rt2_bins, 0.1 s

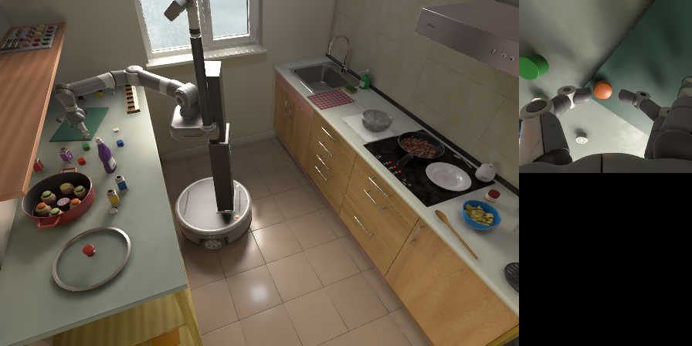R 721 38 29, 0 0 -100, 64 -77 0, 42, tips 0 -34 157, 30 124 157, 0 32 160, -30 124 157. Base. Camera -294 1589 1122, -3 -73 -68, -100 4 0

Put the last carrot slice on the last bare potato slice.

0 128 128 128 128 128 128 185 128 128 128 128 128 128 128 128 128 128 128 128 128 128 128
